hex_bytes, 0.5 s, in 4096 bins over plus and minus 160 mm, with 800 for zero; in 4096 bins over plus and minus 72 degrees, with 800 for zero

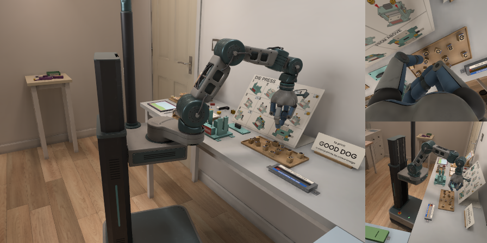R 452 410 1075, 0 100 1, -63 0 -77, 25, tips 0 -22 158, -22 0 94, 0 22 158, 16 0 122. Base. Camera 528, 1 36 93, 100 -2 0

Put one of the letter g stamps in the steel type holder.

CA599A96E7F58039E6D7E800800800800800800800800800800800800800800800
